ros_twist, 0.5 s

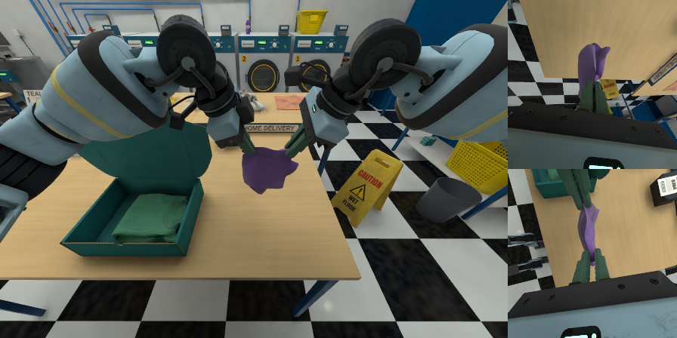R 505 -85 290, 22 40 -89, 97 -1 24, 10. L 511 11 290, 22 -37 -90, 97 0 24, 3. Base. Head 0 42. Camera 191 0 513, 74 0 -67, 0 -100 0

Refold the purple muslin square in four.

right_twist: {linear: {x: 0.028, y: -0.012, z: -0.005}, angular: {x: 0.00, y: -0.02, z: 0.00}}
right_gripper: {position: 0.001}
left_twist: {linear: {x: 0.028, y: -0.012, z: -0.005}, angular: {x: 0.00, y: -0.02, z: 0.00}}
left_gripper: {position: 0.000}
cmd_vel: {linear: {x: 0.000, y: 0.000}, angular: {z: 0.000}}
head: {pan: 0.00, tilt: 0.00}
